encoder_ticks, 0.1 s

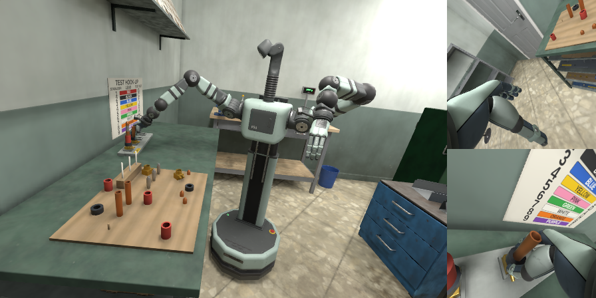R joints 139 39 -27 86 31 -4 58, 406 -677 62, 33 -11 -94, -36 -93 -1, 30, tips 13 18 104, 20 61 105, 5 61 105, -8 36 47. L joints 151 49 50 110 65 -8 -33, 504 266 242, 0 0 -100, -100 0 0, 81, tips 13 10 103, 18 -89 104, 3 -89 105, -11 -90 102. Torso joints 706. Base. Camera 1244 234 455, -87 -35 -34, -41 91 11
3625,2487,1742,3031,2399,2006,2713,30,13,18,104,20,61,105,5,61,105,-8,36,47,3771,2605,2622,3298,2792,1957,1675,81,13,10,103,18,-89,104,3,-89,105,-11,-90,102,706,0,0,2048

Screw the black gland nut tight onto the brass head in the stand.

3650,2495,1716,3051,2355,2034,2656,31,12,18,104,20,61,105,5,62,105,-8,36,47,3772,2605,2622,3299,2792,1957,1675,81,13,10,103,18,-89,104,3,-89,105,-11,-90,102,706,0,0,2048
